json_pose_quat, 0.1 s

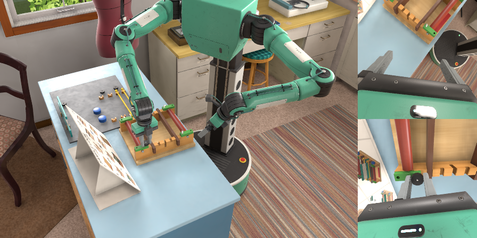R 685 -8 112, 0 0 -100, -91 42 0, 27. L 561 245 237, -2 -53 -85, -100 4 0, 110. Base. Camera 1602 760 1267, -64 -41 -65, -54 84 0
{"right": {"position": [0.685, -0.008, 0.112], "rotation": [0.001, -0.539, 0.842, -0.001], "gripper": 0.027}, "left": {"position": [0.561, 0.245, 0.237], "rotation": [0.199, 0.668, -0.692, 0.189], "gripper": 0.110}, "base": [0.000, 0.000, 0.000]}

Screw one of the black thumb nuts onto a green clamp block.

{"right": {"position": [0.685, -0.008, 0.110], "rotation": [-0.001, -0.538, 0.843, 0.001], "gripper": 0.000}, "left": {"position": [0.562, 0.246, 0.236], "rotation": [0.199, 0.668, -0.692, 0.188]}}
